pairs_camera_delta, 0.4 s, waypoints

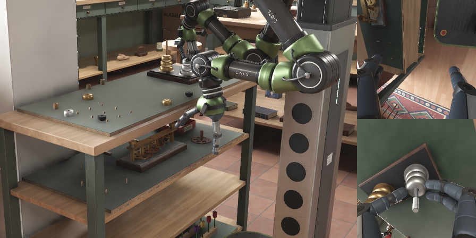R 36 -244 2250, -2 95 31, 48 29 -83, 31, tips 0 -25 130, 12 24 131, -12 24 131. L 60 54 1681, -34 80 50, 73 56 -40, 126, tips 0 75 145, 12 -74 147, -12 -74 147. Base. Camera 565, 3 -95 -31

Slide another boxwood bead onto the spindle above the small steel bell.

R: position x=-88 y=-88 z=+5 rotation rx=-0.1 ry=+4.3 rz=+1.4 grip=-5 thumb thumb_x=+0 thumb_y=+2 thumb_z=+0 index index_x=+0 index_y=-2 index_z=+0 middle middle_x=+0 middle_y=-2 middle_z=+0 | L: position x=+0 y=+0 z=+0 | base forward=+0 left=+0 turn_left=+0.0
